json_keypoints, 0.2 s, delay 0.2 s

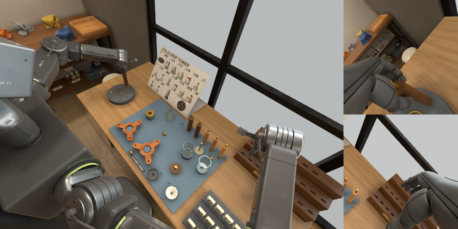R 519 -442 334, 0 0 -100, 100 0 0, 81, tips 13 -10 103, 18 89 104, 3 90 105, -11 90 102, -24 88 86. L 591 419 147, 0 -1 -100, -33 -95 1, 29, tips 13 -19 105, 20 -60 105, 6 -60 105, -8 -34 55, -18 -33 47. Base. Camera 126 -377 820, 48 39 -78, 65 -76 3
{"right": {"points": [519.6, -441.7, 454.4, 469.0, -441.8, 334.5, 569.6, -441.9, 334.3], "thumb": [12.6, -10.4, 103.3], "index": [17.7, 89.0, 104.3], "middle": [3.3, 89.6, 105.3], "ring": [-10.5, 89.9, 102.2], "little": [-23.7, 87.8, 85.8]}, "left": {"points": [590.4, 420.2, 266.6, 582.8, 395.6, 146.9, 598.7, 441.7, 146.4], "thumb": [13.0, -18.8, 104.7], "index": [19.7, -60.3, 105.4], "middle": [5.5, -60.1, 105.4], "ring": [-8.0, -33.5, 54.7], "little": [-18.2, -33.3, 47.4]}, "base": [0.0, 0.0, 0.000]}

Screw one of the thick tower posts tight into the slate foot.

{"right": {"points": [519.4, -442.6, 454.6, 468.8, -442.6, 334.8, 569.4, -442.6, 334.5]}, "left": {"points": [590.5, 417.7, 269.9, 592.1, 393.4, 149.9, 587.8, 442.1, 149.9], "index": [19.7, -61.1, 105.4], "middle": [5.7, -60.2, 105.4], "ring": [-8.0, -33.6, 55.3], "little": [-18.2, -32.3, 49.7]}, "base": [0.1, 0.1, 0.000]}
